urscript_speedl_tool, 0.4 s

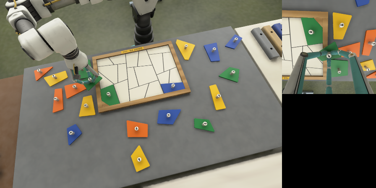R -271 629 338, -1 100 -1, -96 -1 27, 10, tips 0 -12 199, 10 6 199, -10 6 199. Base. Camera 700, -3 92 38, 100 4 0

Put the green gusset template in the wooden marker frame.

speedl(in_tool([-0.090, -0.252, -0.002, 0.00, -0.01, -0.62]), a=5)
rq_move(255)
set_thumb([0.000, 0.000, 0.000])
set_index([0.000, 0.000, 0.000])
set_middle([0.000, 0.000, 0.000])
set_base([0.000, 0.000, 0.000])
